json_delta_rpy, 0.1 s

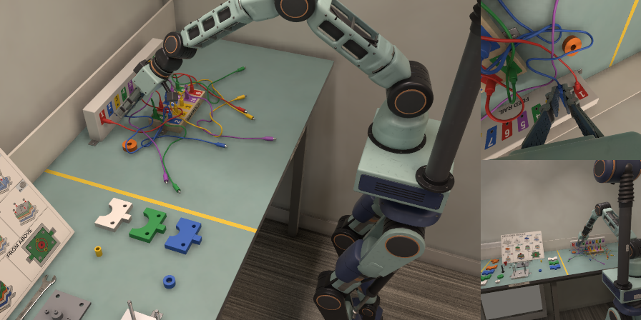R 780 126 1005, 61 20 -77, 0 97 25, 10. Base. Camera 27 1138 1928, 27 -69 -68, -93 -36 0

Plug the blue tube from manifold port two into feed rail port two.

{"arm": {"position": {"x": 1.9, "y": 0.7, "z": -0.1}, "grip": 0.00}}
